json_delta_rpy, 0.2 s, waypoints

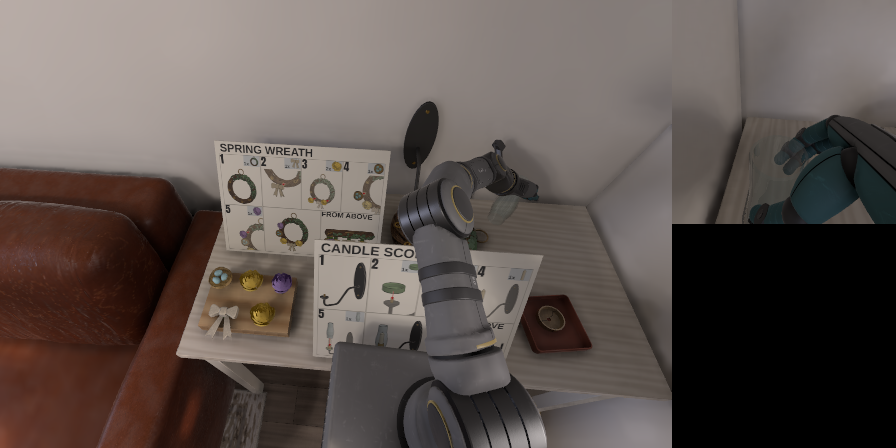R 629 -243 132, 58 -21 -79, -34 -94 0, 41, tips 12 10 104, 18 64 105, 4 63 106. Base. Camera 12 167 776, 57 7 -82, 12 -99 0

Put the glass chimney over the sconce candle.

{"arm": {"position": {"x": 0.1, "y": 0.1, "z": -0.1}, "grip": 0.28, "thumb": {"thumb_x": 1.1, "thumb_y": 15.9, "thumb_z": -2.0}, "index": {"index_x": 0.0, "index_y": -8.1, "index_z": -1.1}, "middle": {"middle_x": 0.0, "middle_y": -2.4, "middle_z": -0.9}}, "base": {"forward": 0.1, "left": -0.1, "turn_left": 0.0}}
